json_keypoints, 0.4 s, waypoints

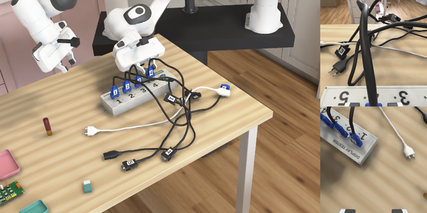R 725 -461 997, 15 45 -88, 94 -34 -1, 39. L 626 -183 901, 73 51 -46, 57 -82 -1, 30. Camera 2045 -56 1852, -78 -5 -63, -2 100 -6
{"right": {"points": [706.9, -515.1, 1102.4, 697.0, -451.2, 997.0, 752.8, -471.4, 996.2]}, "left": {"points": [538.3, -244.5, 956.0, 639.9, -203.4, 901.1, 611.3, -162.5, 901.4]}}

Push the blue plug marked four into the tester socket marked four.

{"right": {"points": [706.7, -515.3, 1102.5, 696.8, -451.4, 997.2, 752.6, -471.6, 996.4]}, "left": {"points": [537.2, -245.1, 941.2, 630.4, -191.8, 886.7, 618.7, -175.2, 886.8]}}
